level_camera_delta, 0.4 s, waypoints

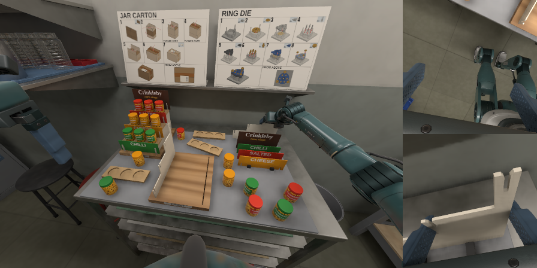R 372 373 620, 10 68 73, 99 1 -14, 87. L -304 169 166, 0 100 0, 100 0 4, 110. Base. Head -2 36. Camera 500, 0 59 81, 100 0 0

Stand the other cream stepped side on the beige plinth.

R484473498500493500490 B500500500
